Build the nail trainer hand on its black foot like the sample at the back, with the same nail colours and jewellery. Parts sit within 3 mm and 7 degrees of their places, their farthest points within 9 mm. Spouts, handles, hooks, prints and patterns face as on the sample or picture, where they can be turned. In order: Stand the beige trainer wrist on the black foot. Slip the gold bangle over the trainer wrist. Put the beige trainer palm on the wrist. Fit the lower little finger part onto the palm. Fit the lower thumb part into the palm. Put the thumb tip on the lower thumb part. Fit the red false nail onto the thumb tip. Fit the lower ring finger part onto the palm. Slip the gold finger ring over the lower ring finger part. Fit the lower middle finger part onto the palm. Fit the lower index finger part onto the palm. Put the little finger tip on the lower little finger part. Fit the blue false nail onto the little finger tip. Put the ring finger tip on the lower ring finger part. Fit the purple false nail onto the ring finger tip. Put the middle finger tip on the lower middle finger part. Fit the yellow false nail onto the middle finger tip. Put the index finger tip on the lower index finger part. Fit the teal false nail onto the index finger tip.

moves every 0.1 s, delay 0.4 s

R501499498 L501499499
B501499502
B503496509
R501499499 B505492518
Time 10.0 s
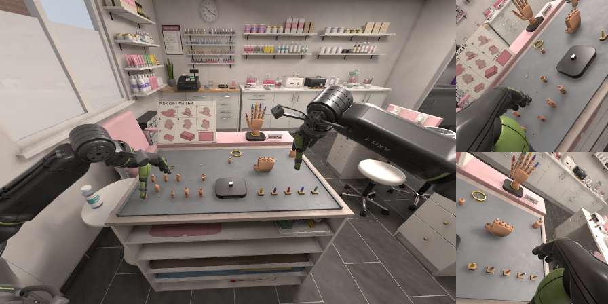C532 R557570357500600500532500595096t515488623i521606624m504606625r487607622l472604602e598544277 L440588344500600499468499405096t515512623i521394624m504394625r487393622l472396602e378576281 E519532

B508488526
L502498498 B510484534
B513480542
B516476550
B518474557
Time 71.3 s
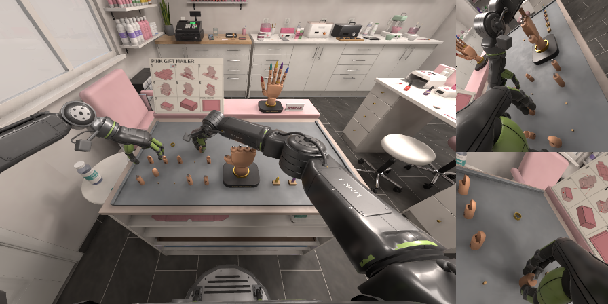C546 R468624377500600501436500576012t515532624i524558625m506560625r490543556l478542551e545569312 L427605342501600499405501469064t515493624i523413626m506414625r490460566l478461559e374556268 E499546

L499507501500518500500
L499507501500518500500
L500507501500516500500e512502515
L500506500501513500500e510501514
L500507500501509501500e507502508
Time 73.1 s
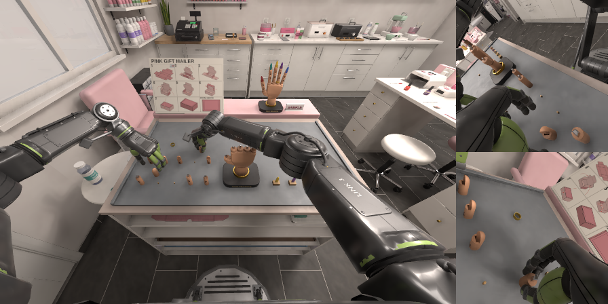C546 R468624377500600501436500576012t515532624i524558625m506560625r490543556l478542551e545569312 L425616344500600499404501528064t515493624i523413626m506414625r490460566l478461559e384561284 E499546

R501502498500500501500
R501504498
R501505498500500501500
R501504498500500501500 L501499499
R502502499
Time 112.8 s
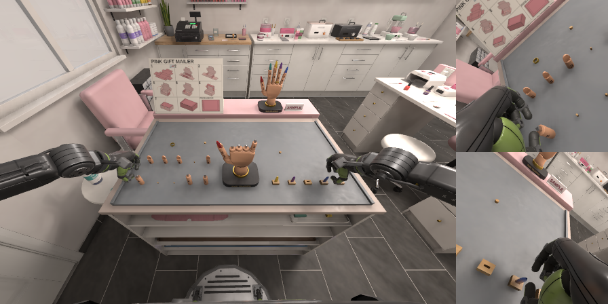C546 R597619335501600500509500600008t517530606i518564608m506543574r490540566l479539559e632554245 L412618335500600499496499400010t517471606i517435608m506457574r490460566l478461560e367549251 E499546

L500511498500498499500
L500512498i500505500
L499510499i501505500
Lt500499500i501505500
L500501499t500499500i501505500
Lt500498500i500505500
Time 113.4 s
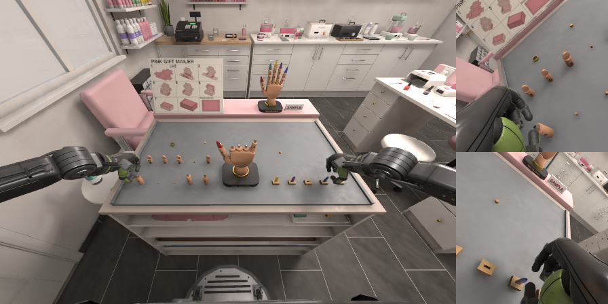C546 R597619335501600500509500600008t517530606i518564608m506543574r490540566l479539559e632554246 L412620335500600499498499400005t517468606i518438608m506457574r490460566l478461560e367550252 E499546

Lt500497500i500505500
Lt500501499i500501499
Lt501494496i501507495m500500499r500499498l500500499
Lt502487492i503513491m500500497r500500497l501500497
Lt503482489i504516488
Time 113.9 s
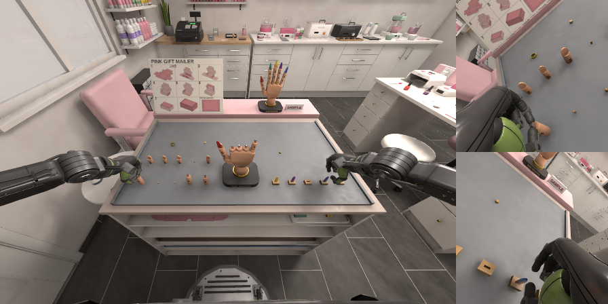C546 R597619335501600500509500600008t517530606i518564608m506543574r490540566l479539559e632554246 L412623335500600499498499400000t517465607i519445608m506457574r490460566l478461560e367550252 E499546

L500498499m500500497r500500497
L500491499t502482489i504517488m500500497r500500497l501500497
L500482499m500500497r500500497
L503471498m500500497r500500497
L509463498m500500497r500500497l500500498
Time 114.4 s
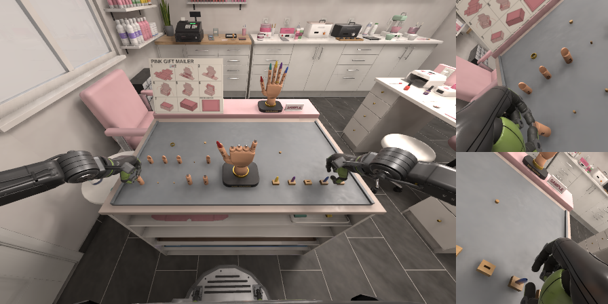C546 R597619335501600500509500600008t517530606i518564608m506543574r490540566l479539559e632554245 L412623335500600499498499400000t518464606i519447608m506457571r490460564l479461558e367550252 E499546

L518463496
L529467495m500500497r500499498l500500498
L539473494501501500500
L545478493
L547480492i504518487m500499498r499499499l500499499e513480532
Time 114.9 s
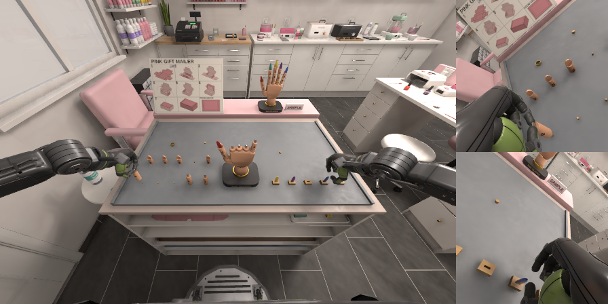C546 R597619335501600500509500600008t517530606i518564608m506543574r490540566l479539559e632554246 L414612334501600499498499400000t518463606i519447608m506457567r491460560l479461554e367549250 E499546

L548480492501500500500e519475536
L548480493
R500499499 L547481495500501500500m500499500r500499499l500499499
L548481497500501500500
L548483500501501500500e536474536
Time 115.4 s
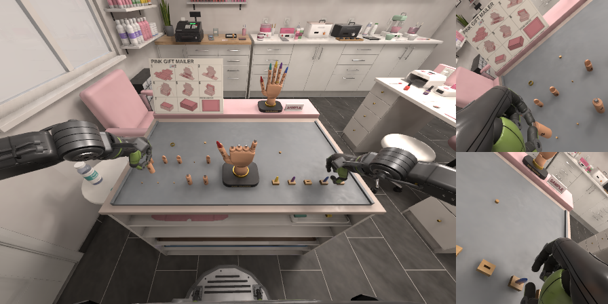C546 R597620335501600500509500600008t517530606i518564608m506543574r490540566l479539559e632554246 L435598331500600500497500400000t518463606i519447608m506456564r490459558l479460552e371542262 E499546

L548484504
L547485507
L547487509501501499500
L547487512
L547488514501501500500e547488522
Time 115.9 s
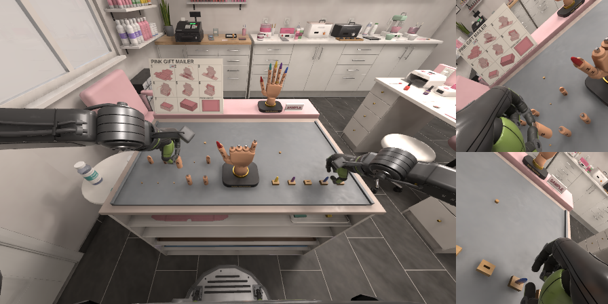C546 R597620335501600500509500600008t517530606i518564608m506543574r490540566l479539559e632554245 L461588329499600502496502400000t518464606i519447608m506455563r490458556l478459551e387528283 E499546

L547488516e548489518
L546488516e546493515
L545489515502501499500
L538491513
L530493510
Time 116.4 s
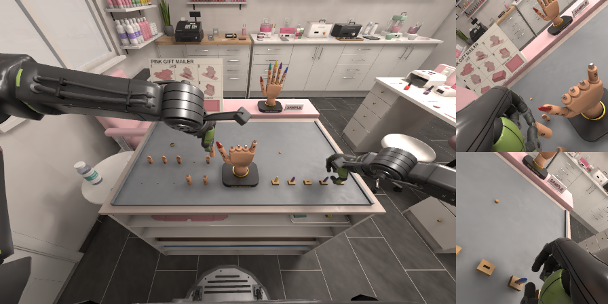C546 R597620335501600500509500600008t517530606i518564608m506543574r490540566l479539559e632554245 L488581336499600503495503400000t518464606i519447608m506455563r490458556l478459551e411520298 E499546

L518498506
L508503502
L501503500
hold
hold
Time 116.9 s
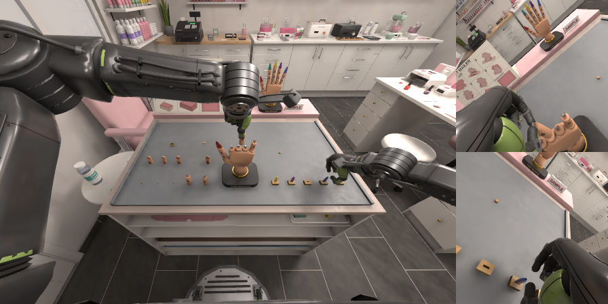C546 R596620335501600500509500600008t517530606i518564608m506543574r490540566l479539559e632554245 L511576344499600504494504400000t518464606i519447608m506455563r490458556l478459551e433518304 E499546

hold
hold
hold
hold
L498499498
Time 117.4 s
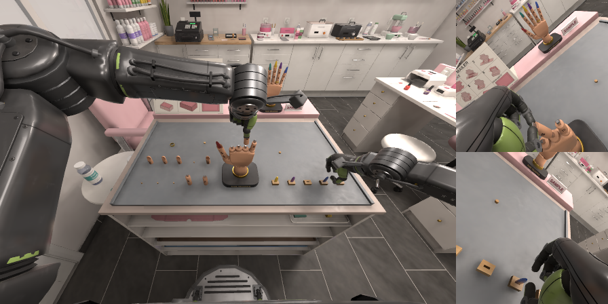C546 R596620335501600500508500600008t517530606i518564608m506543574r490540566l479539559e632554245 L513577345500600505494505400000t518464606i519447608m506455563r490458556l478459551e436519305 E499546

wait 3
L499503500t501482490i504518486r500499499l500499500
L498507501
L498508500501499499500
L499507499
L499507499500500500500e503501501
L499508499
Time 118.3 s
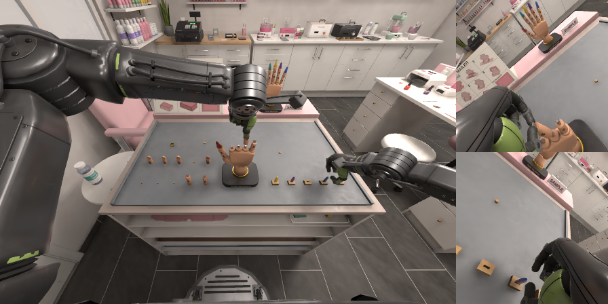C546 R596620335501600500509500600008t517530606i518564608m506543574r490540566l479539559e632554245 L513578345500600505494505400000t518464606i519447608m506455563r490458556l478459551e435519305 E499546

L500509499500500501500
L501511499500500502500
L501512500
L499513499
Lt504482489i504517488
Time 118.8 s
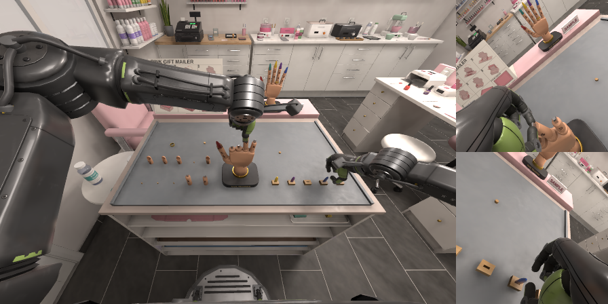C546 R596620335501600500509500600008t517530606i518564608m506543574r490540566l479539559e632554245 L513582345500600505495506400000t517463606i519447609m506455563r490457556l478458551e436521306 E499546

L498511499
L498506499
L499500499
L499499499
hold
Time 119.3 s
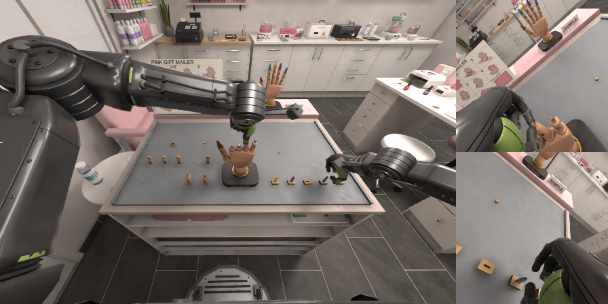C546 R596620335501600500509500600008t517530606i518564608m506543574r490540566l479539559e632555246 L514584346499600507495507400000t516464605i519447607m506455563r490457556l478458551e437522307 E499546

hold
Lt502486492i503513491
L499499499t501495497i501505497
Lt500501500i500499500
L499498499t500504501i500497500
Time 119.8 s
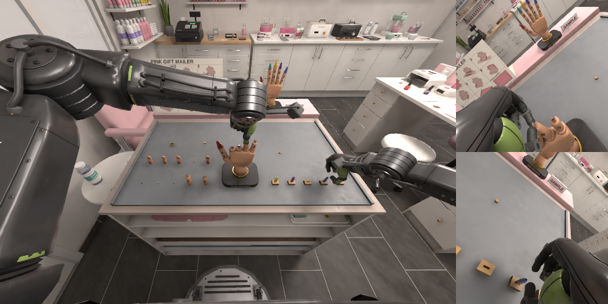C546 R596620335501600500509500600008t517530606i518564608m506543574r490540566l479539559e632554245 L514583345499600505495505400000t517464606i519447608m506455563r490457556l478458551e437522306 E499546

L499497499t499506501i499495500
L499496499t499514500i498482499m500501505r500502504l501502503
L498490499t500510500i498485500m500501506r500501503l500501503
L498482500t501505500i499490500m500500506r500502507l500501504
L495475502t501499500m500500506r500501504l500501502e496489494
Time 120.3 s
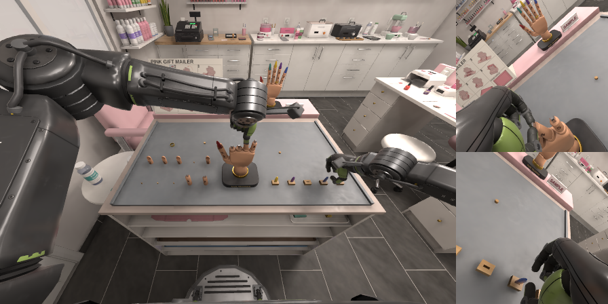C546 R596620335501600500509500600008t517530606i518564608m506543574r490540566l479539559e632554245 L513583345498600505495505400000t517466606i519446608m506455563r490457556l478458551e437522306 E499546

L489475504499501499500m500501505l501503504e491490494
L479488509499501498500m500501504r500500502l501502503e479499496
L468504515499501496500r500500502e469509499
L461517520499501496500r500500502l500500502
L457522521499502496500r500500502
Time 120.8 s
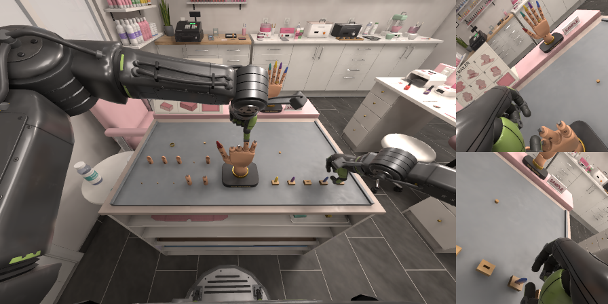C546 R596620335501600500509500600008t517530606i518564608m506543574r490540566l479539559e632554245 L513576346499600505495505400019t517476607i517430608m506456570r490460562l478460555e436518304 E499546

L457525520499502495500r500500502
L458524520499502495500l500499501
L458524521499502496500e469521492
L457525521499501496500e471520490
L458525521499501495500e474521490
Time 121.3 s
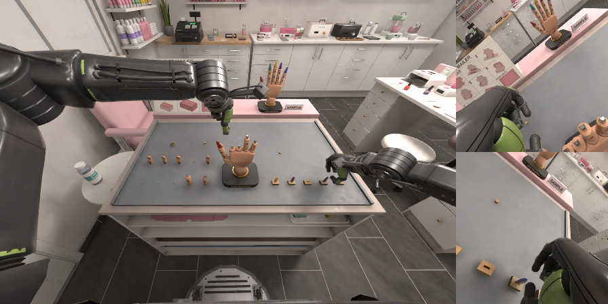C546 R596620335501600500508500600008t517530606i518564608m506543574r490540566l479539559e632554245 L496580355505600503492503400017t517475606i517430608m506457574r490460565l479462559e419524303 E499546

L457524521499502495500e477521490
L457524521499502496500
L457525521499501496500
L458524521499501495500
L458524521499502495500
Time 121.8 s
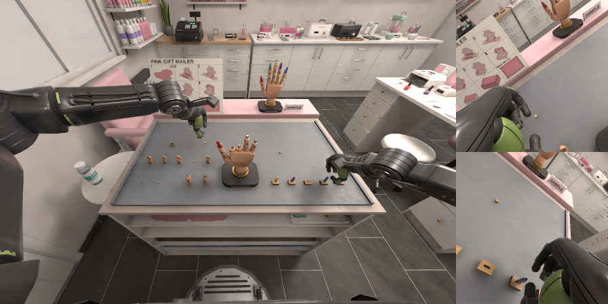C546 R597620335500600500509500600008t517530606i518564608m506543574r490540566l479539559e632554245 L474594367514599500490502401017t517475606i517430608m506457574r490460566l478461560e401537298 E499546

L458524521499502496500
L457525520499501496500
L458525520500501496500
L461525519500502496500
L471525514
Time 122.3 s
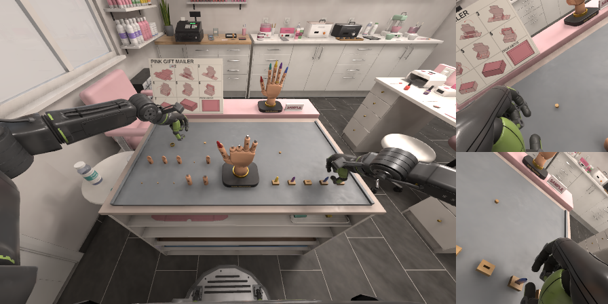C546 R597620335501600500509500600008t517530606i518564608m506543574r490540566l479539559e632554245 L451608379523597496486500401017t517475606i517430608m506457574r490460566l478461560e393549294 E499546

L483525508500501499500
L492520503
L497514500e506506503
L499506499
hold
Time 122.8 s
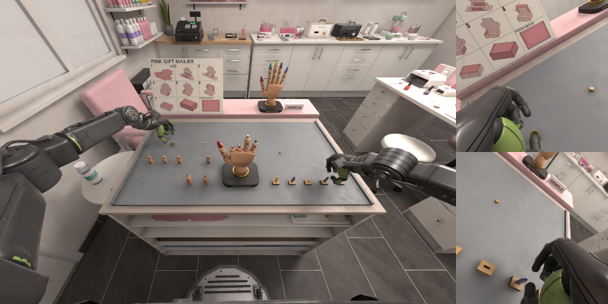C546 R597620335501600500509500600008t517530606i518564608m506543574r490540566l479539559e632554245 L431622390530595494483499401017t517475606i517430608m506457574r490460566l478461560e396563296 E499546

L500499499
hold
L500499499
hold
hold
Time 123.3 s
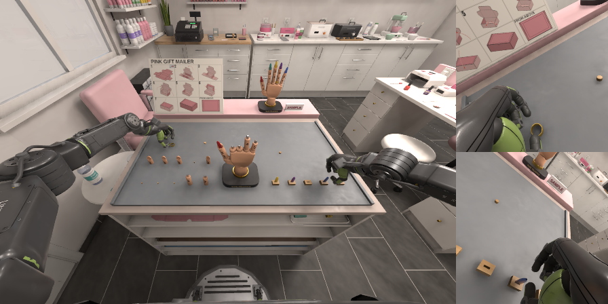C546 R597620335501600500509500600008t517530606i518564608m506543574r490540566l479539559e632554245 L429629391530595494483499401017t517475606i517430608m506457574r490460566l478461560e399567297 E499546

L501499499
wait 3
L499505498
L500511498500500499500
L500512499
L500509499
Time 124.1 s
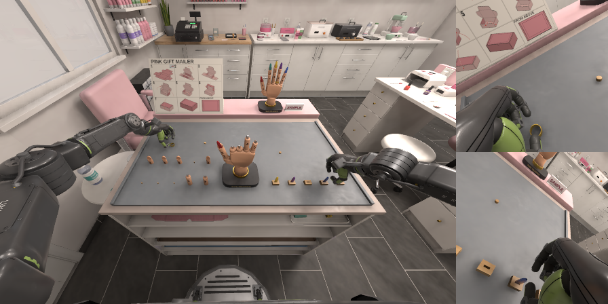C546 R597620335501600500509500600008t517530606i518564608m506543574r490540566l479539559e632554245 L429629391530595494483499401017t517475606i517430608m506457574r490460566l478461560e399567297 E499546

L500504499
hold
L500499499
hold
Lt500495500i500505500
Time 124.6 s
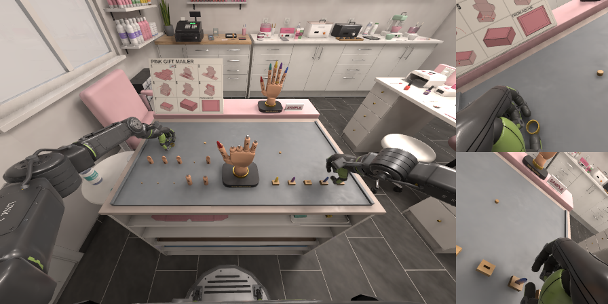C546 R597620335501600500509500600008t517530606i518564608m506543574r490540566l479539559e632554245 L429634391531595494483499401017t517475606i517430608m506457574r490460566l478461560e400570297 E499546

hold
Li500505500
Li500505500
Li501505500
Li500501500
Lt500500499i500501499r500500499l501500499
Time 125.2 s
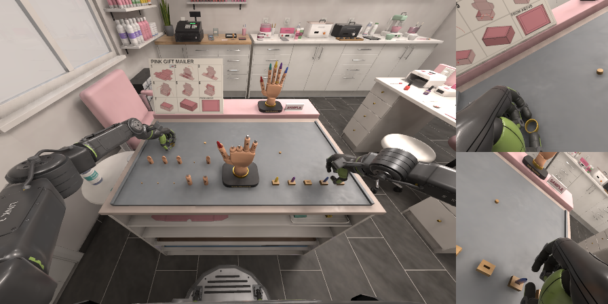C546 R597620335501600500509500600008t517530606i518564608m506543574r490540566l479539559e632554245 L430635391531595494483499401011t517472606i517434608m506457574r490460566l478461560e400570298 E499546

Lt500498498i500503498m500500497r500500497l501500497
hold
Lt501497499i501505498m500500497r500500497
Lm500500497r500500497l500500498
Lm500500497l500500498
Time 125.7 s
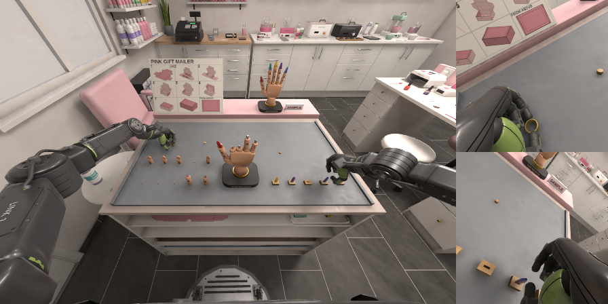C546 R597620335501600500509500600008t517530606i518564608m506543574r490540566l479539559e632554245 L430635391531595494483499401009t517471606i518437608m506457574r490460566l479461559e400570298 E499546

Lm500500497r500500497l500500498
L499497499t499498499m500500497r500500497l500499498
L499490499
L500481498m500500497r499499498l500499498
L503470497
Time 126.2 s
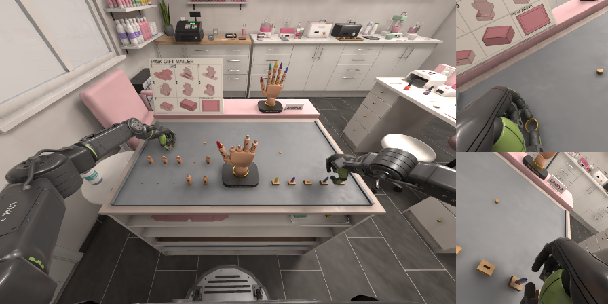C546 R597620335501600500509500600008t517530606i518564608m506543574r490540566l479539559e632554245 L430635391531595494483499401008t518470606i518437608m507456569r490460561l479461555e400570298 E499546

L507462495
L517461490m500499500r500498499l500499499e489474496
L526466484e489474495
L534470480e491475495
L539474478
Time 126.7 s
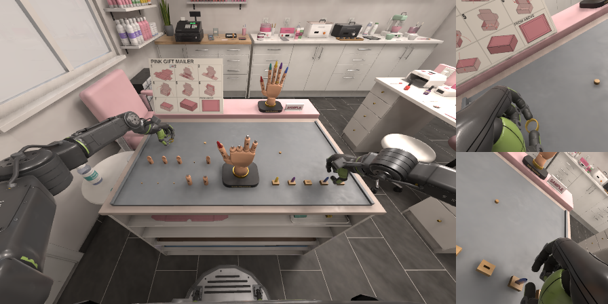C546 R597620335501600500509500600008t517530606i518564608m506543574r490540566l479539559e632554245 L431625390531595494483499401008t518470606i518437608m507456565r490459558l478459553e398566297 E499546

L542474477
L543476476499500500500
L542476477
L542476477
L542476476e511480506
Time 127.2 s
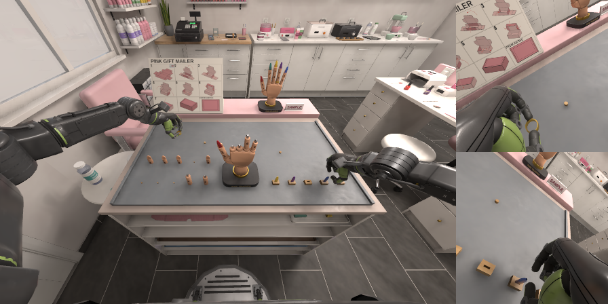C546 R597619335501600500509500600008t517530606i518564608m506543574r490540566l479539559e632554245 L448608381530595494483499401008t518470606i518437608m507455565r490457557l478459552e392552294 E499546

L541476477
L542475477499501500500
L542476477
L541475477
L541476477e523479508
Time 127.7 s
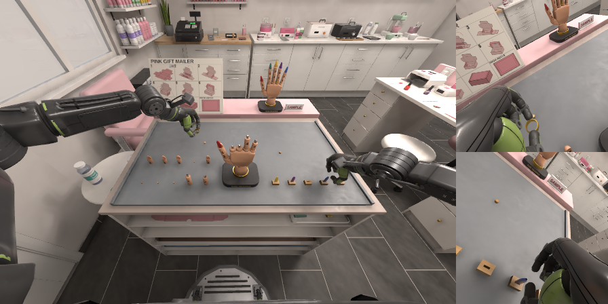C546 R597619335501600500509500600008t517530606i518564608m506543574r490540566l479539559e632555245 L471595368530595494483499401008t518470606i518437608m507455565r490457557l478459552e395542295 E499546

L541476476
L541476476499500500500
L541476477
L538478478
L528490483
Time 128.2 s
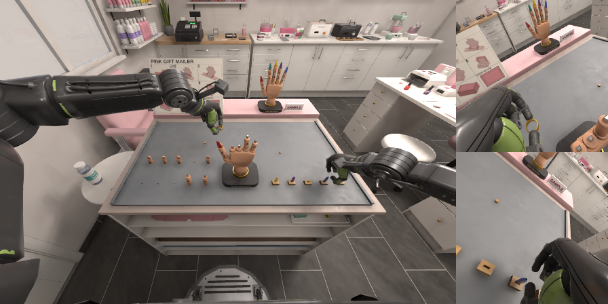C546 R597620335501600500509500600008t517530606i518564608m506543574r490540566l479539559e632554245 L494582356529595493483498402008t518470606i518437608m507455565r490457557l478459552e405532299 E499546

L517502490e515495503
L506510495
L500511497
L499507498
L499502499
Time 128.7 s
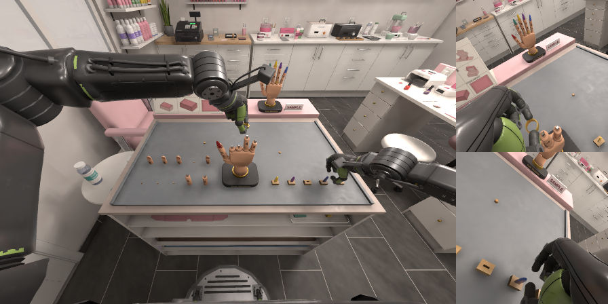C546 R596620335500600500509500600008t517530606i518564608m506543574r490540566l479539559e632554245 L514574346529595492483497402008t518470606i518437608m507455565r490457557l478459552e420523303 E499546

hold
hold
hold
hold
L498499499
L498499499
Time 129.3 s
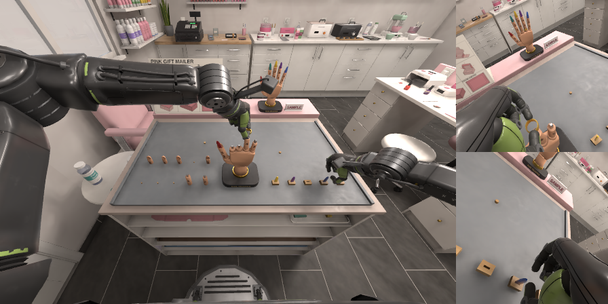C546 R596619335501600500508500600008t517530606i518564608m506543574r490540566l479539559e632554245 L515578345529595492483497402008t518470606i518437608m507455565r490457557l478459552e422524304 E499546

L498499499
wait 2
L499503498
L499507498
L499508497
L499508497
L499508498
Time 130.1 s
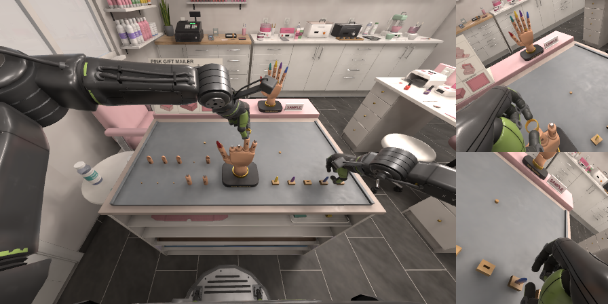C546 R596620335501600500509500600008t517530606i518564608m506543574r490540566l479539559e632554245 L515578345529595492483497402008t518470606i518437608m507455565r490457557l478459552e421524304 E499546

L499508499
L499509499
L499510499
L499512499
L499513499
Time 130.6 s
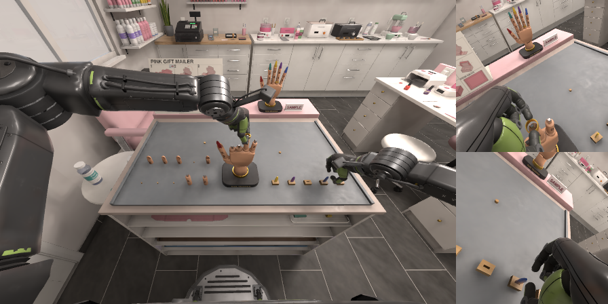C546 R596620335501600500509500600008t517530606i518564608m506543574r490540566l479539559e632554245 L515583344529595492483497402008t518470606i518437608m507455565r490457557l478459552e421526305 E499546

L499513498e502504502
L499513498
L499510499
L499507499
L499503499
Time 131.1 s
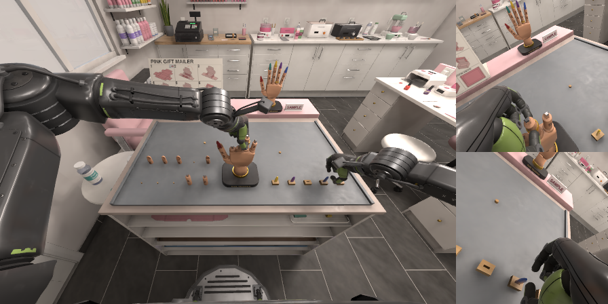C546 R596620335501600500509500600008t517530606i518564608m506543574r490540566l479539559e632554245 L515589344529595492483497402008t518470606i518437608m507455565r490457557l478459552e421530306 E499546

hold
hold
hold
Li500504499
Lt500499500i500501500
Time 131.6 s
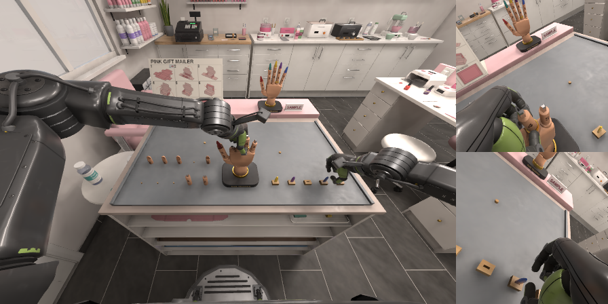C546 R596620335501600500509500600008t517530606i518564608m506543574r490540566l479539559e632554245 L515594344529595492483497402008t518470606i518437608m507455565r490457557l478459552e422532307 E499546

Lt500501500i500499500
Lt500504500i500497500
Lt500505501i500496500
hold
Lt499501500m500501503r500500502l500501502
Lm500500506r500500504l501502505
Lm500501507r500500504
Lm500500506r500502506l500500503
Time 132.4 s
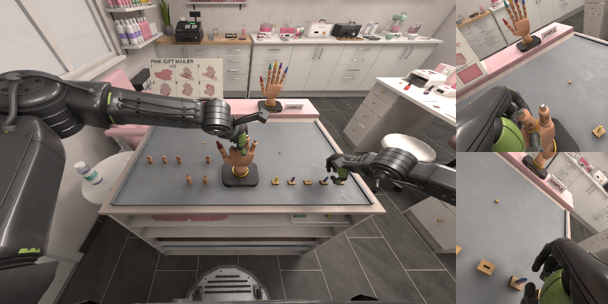C546 R596620335501600500509500600008t517530606i518564608m506543574r490540566l479539559e632554245 L515595344529595492483497402013t518473607i518434608m507455565r490457557l478459552e422532307 E499546

Lr500502504l500500502
Lr500502503l500501502
L499497499r500500502l501501502
L499490499m500500501
L497482499r500500501
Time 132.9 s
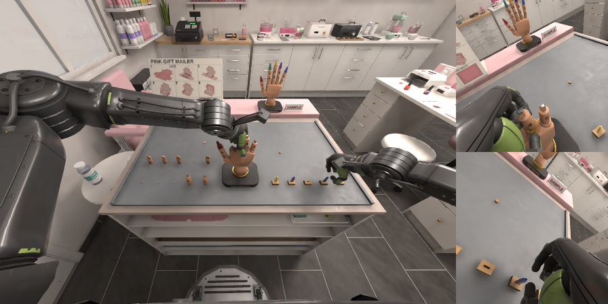C546 R596620335501600500509500600008t517530606i518564608m506543574r490540566l479539559e632554245 L515595344529595492483497402015t517474607i518433608m507457572r490458562l479460557e422532307 E499546

L490474498501499501500l500500501
L481470496501498503500e488480489
L466475492501497505500e479481485
L454486490501496507500e471486482
L450496490501496508500e471491482
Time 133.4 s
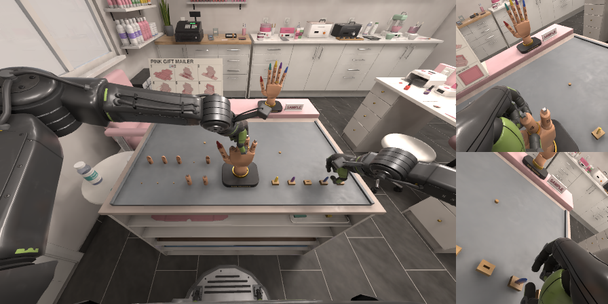C546 R596620335501600500509500600008t517530606i518564608m506543574r490540566l479539559e632554245 L515591344529595492483497402015t517474607i518433608m507456574r490459566l479461559e421530306 E499546

L452504490501496508500e473497483
L457515491501496507500e476502486
L461525492501496507500e479509490
L464533493500497507500e482514494
L466539493500497506500e484518496
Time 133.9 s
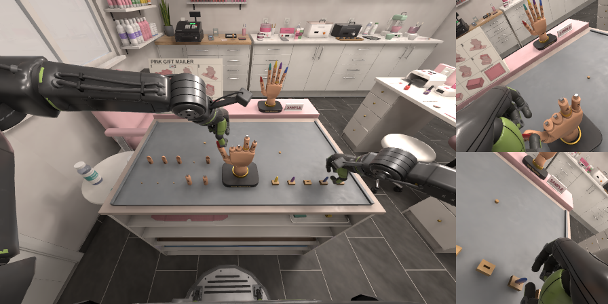C546 R596620335501600500509500600008t517530606i518564608m506543574r490540566l479539559e632554245 L495581341520598496489498401015t517474607i518433608m507456574r490460566l479461560e408522298 E499546

L467541493501497505500e485519496
L468541492501497505500
L472536493500498505500
L477530495500498504500
L486522497
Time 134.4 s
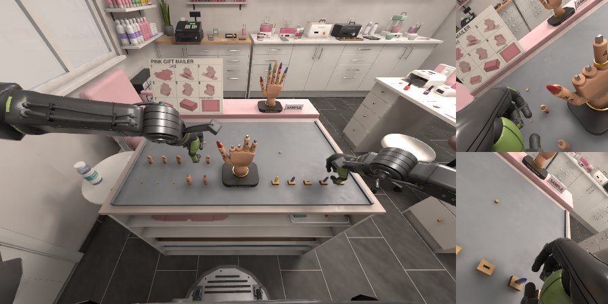C546 R597620335500600500509500600008t517530606i518564608m506543574r490540566l479539559e632554245 L473596337508600498496499400015t517474607i518433608m507456574r490460566l479461560e396528292 E499546

L494514498500499501500
L498507499
L499502499
hold
hold
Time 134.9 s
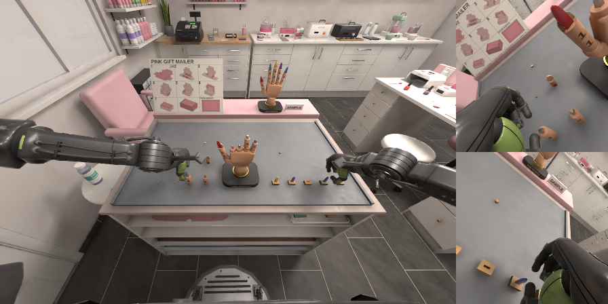C546 R597620335501600500509500600008t517530606i518564608m506543574r490540566l479539559e632554245 L460615334501600499500499400015t517474607i518433608m507456574r490460566l479461560e390538290 E499546

L500504499t500495500i500506500
L500510499501500501500e504503505
L499511499i500506500
L499509499t501498500i501506500
L499505499t501498500i501506500
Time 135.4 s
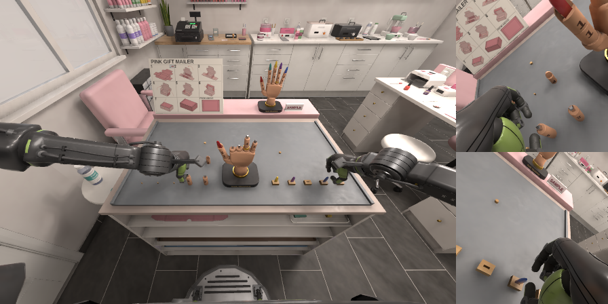C546 R597620335501600500509500600008t517530606i518564608m506543574r490540566l479539559e632554245 L460617334500600499501499400015t517474607i518433608m507456574r490460566l479461560e390539291 E499546

Lt500498500i501506500
Lt500497499i501506499
Lt500496499i501506499
Lt500496500
Lt500501500i500501500
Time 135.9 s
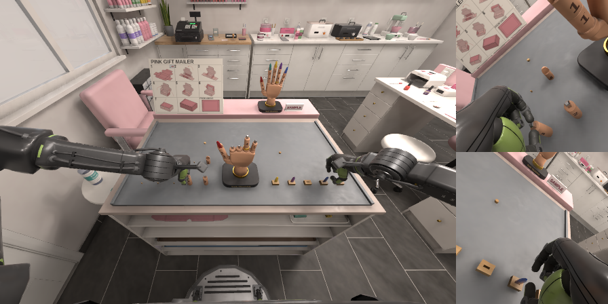C546 R597620335501600500509500600008t517530606i518564608m506543574r490540566l479539559e632554245 L460622334499600500501500400004t518468607i519443608m507456574r490460566l479461560e392542292 E499546

Lt501494496i501507495m500500498r500500498l500500499
Lt502486492i503513491m500500497r500500497l501500497
Lt502481489i504516487m500500497
Lt502483490m500500497r500500497l501499497
L500498499t501481489i504518486m500500497r500500497l501499497
